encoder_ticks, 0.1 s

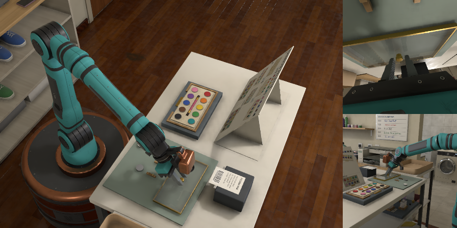R joints -7 -3 111 16 41 -29, 715 127 43, 49 25 -83, -46 89 0, 28. Camera 1304 -408 1328, -51 41 -76, 63 78 0
1963,2011,3311,2233,2520,1716,28

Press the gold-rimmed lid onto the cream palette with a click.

1963,2012,3316,2236,2514,1713,28
